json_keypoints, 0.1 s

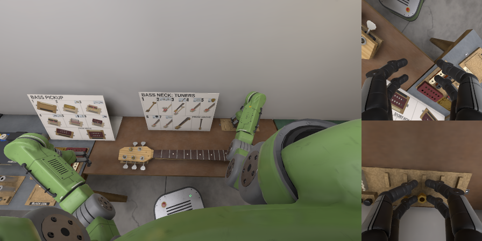R 439 -519 28, 3 -1 -100, 21 98 0, 12, tips 18 -14 146, 18 14 147, -18 16 147, -18 -16 147. L 386 410 135, 0 0 -100, -39 92 0, 55, tips 19 36 147, 18 -36 147, -18 -36 147, -18 35 147. Base. Head -16 57. Camera 100 -20 789, 52 -15 -84, -28 -96 0
{"right": {"points": [435.4, -518.2, 147.6, 435.4, -534.7, 27.7, 442.2, -503.0, 27.7], "thumb": [18.2, -14.3, 146.4], "index": [18.4, 14.2, 146.7], "middle": [-18.4, 16.5, 147.3], "ring": [-18.4, -16.2, 147.3]}, "left": {"points": [385.8, 410.6, 254.9, 370.9, 444.8, 134.8, 400.4, 375.5, 135.0], "thumb": [18.5, 35.7, 147.0], "index": [18.4, -35.6, 146.7], "middle": [-18.4, -35.8, 146.8], "ring": [-18.4, 35.3, 146.9]}, "base": [0.0, 0.0, 0.000], "head": [-0.279, 0.995]}

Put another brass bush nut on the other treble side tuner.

{"right": {"points": [435.7, -517.4, 146.7, 436.4, -530.2, 26.7, 441.7, -505.8, 26.7], "thumb": [18.2, -11.5, 144.4], "index": [18.4, 8.2, 143.6], "middle": [-18.4, 8.0, 143.3], "ring": [-18.4, -7.7, 143.2]}, "left": {"points": [385.8, 410.6, 254.9, 371.0, 444.7, 134.8, 400.3, 375.5, 135.0], "index": [18.4, -35.2, 146.3], "middle": [-18.4, -35.8, 146.9], "ring": [-18.4, 35.2, 147.0]}, "base": [0.1, 0.0, 0.000]}
